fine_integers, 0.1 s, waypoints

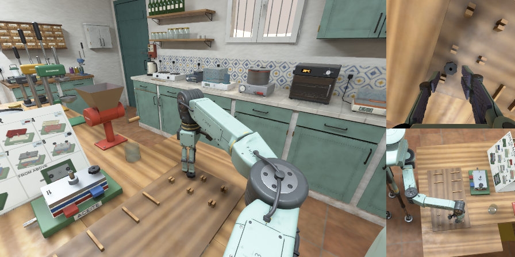R 675 -412 955, 0 0 -100, -56 83 0, 47. Base. Camera 227 -58 1368, 70 -57 -43, -63 -77 0
67516,-41202,95538,-9178,30010,20,4744,0,0,0

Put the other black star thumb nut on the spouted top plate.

67493,-41274,94465,-9263,29932,-12,4814,22,32,-8
